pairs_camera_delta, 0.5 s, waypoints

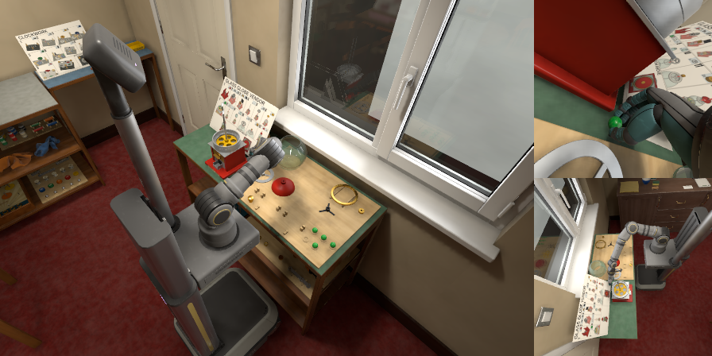R -65 -87 1570, 0 68 74, -40 -67 62, 17, tips 12 22 104, 20 52 106, 5 52 105. Base. Camera 1920, 0 -68 -74

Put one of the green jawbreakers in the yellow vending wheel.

position x=+0 y=-18 z=-19 grip=-15 thumb thumb_x=+1 thumb_y=+6 thumb_z=-1 index index_x=-1 index_y=-5 index_z=-1 middle middle_x=+0 middle_y=-2 middle_z=+0 | base forward=+0 left=+0 turn_left=+0.0
